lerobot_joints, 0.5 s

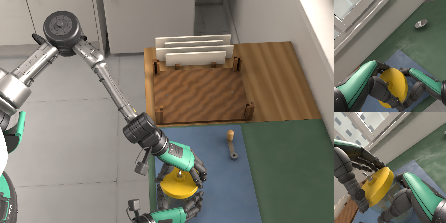R joints 45 20 -68 97 -26 -35 150, 548 142 72, 32 91 -25, 94 -33 -1, 96, tips 14 -14 122, 20 105 124, 4 98 126, -12 98 123, -27 99 105. L joints 130 47 -125 115 67 -51 68, 544 132 140, -1 -1 -100, -99 17 1, 96, tips 16 13 123, 22 -104 125, 4 -105 125, -12 -103 121, -28 -99 105. Torso joints 193. Base. Camera 469 -512 1146, 4 67 -74, 100 -7 -1
{"right_j1.pos": 45.0, "right_j2.pos": 20.3, "right_j3.pos": -68.2, "right_j4.pos": 97.3, "right_j5.pos": -26.4, "right_j6.pos": -35.1, "right_j7.pos": 149.5, "right_grip.pos": 100, "right_thumb_x.pos": 14.5, "right_thumb_y.pos": -13.9, "right_thumb_z.pos": 122.1, "right_index_x.pos": 20.5, "right_index_y.pos": 105.3, "right_index_z.pos": 124.3, "right_middle_x.pos": 4.2, "right_middle_y.pos": 97.6, "right_middle_z.pos": 126.0, "right_ring_x.pos": -12.4, "right_ring_y.pos": 97.9, "right_ring_z.pos": 122.6, "right_little_x.pos": -27.4, "right_little_y.pos": 98.7, "right_little_z.pos": 105.3, "left_j1.pos": 130.0, "left_j2.pos": 47.5, "left_j3.pos": -124.8, "left_j4.pos": 114.9, "left_j5.pos": 67.4, "left_j6.pos": -50.9, "left_j7.pos": 68.0, "left_grip.pos": 100, "left_thumb_x.pos": 16.1, "left_thumb_y.pos": 13.1, "left_thumb_z.pos": 122.7, "left_index_x.pos": 21.8, "left_index_y.pos": -104.1, "left_index_z.pos": 124.8, "left_middle_x.pos": 3.6, "left_middle_y.pos": -105.3, "left_middle_z.pos": 125.3, "left_ring_x.pos": -12.3, "left_ring_y.pos": -102.8, "left_ring_z.pos": 121.5, "left_little_x.pos": -27.9, "left_little_y.pos": -99.3, "left_little_z.pos": 104.9, "t1.pos": 192.8, "forward.pos": 0.0, "left.pos": 0.0, "turn_left.pos": 0.0}

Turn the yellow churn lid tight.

{"right_j1.pos": 45.2, "right_j2.pos": 20.4, "right_j3.pos": -68.3, "right_j4.pos": 97.4, "right_j5.pos": -25.7, "right_j6.pos": -35.2, "right_j7.pos": 149.2, "right_grip.pos": 89, "right_thumb_x.pos": 15.3, "right_thumb_y.pos": 18.3, "right_thumb_z.pos": 127.3, "right_index_x.pos": 19.8, "right_index_y.pos": 86.0, "right_index_z.pos": 128.6, "right_middle_x.pos": 4.2, "right_middle_y.pos": 86.4, "right_middle_z.pos": 125.8, "right_ring_x.pos": -11.5, "right_ring_y.pos": 90.8, "right_ring_z.pos": 123.4, "right_little_x.pos": -27.4, "right_little_y.pos": 98.7, "right_little_z.pos": 105.2, "left_j1.pos": 119.1, "left_j2.pos": 55.7, "left_j3.pos": -113.7, "left_j4.pos": 104.9, "left_j5.pos": 104.5, "left_j6.pos": -42.2, "left_j7.pos": -10.2, "left_grip.pos": 91, "left_thumb_x.pos": 12.0, "left_thumb_y.pos": -10.0, "left_thumb_z.pos": 127.7, "left_index_x.pos": 20.7, "left_index_y.pos": -93.1, "left_index_z.pos": 128.1, "left_middle_x.pos": 4.4, "left_middle_y.pos": -96.9, "left_middle_z.pos": 126.0, "left_ring_x.pos": -11.4, "left_ring_y.pos": -98.9, "left_ring_z.pos": 122.2, "left_little_x.pos": -27.9, "left_little_y.pos": -99.6, "left_little_z.pos": 104.8, "t1.pos": 191.9, "forward.pos": 0.0, "left.pos": 0.0, "turn_left.pos": 0.0}
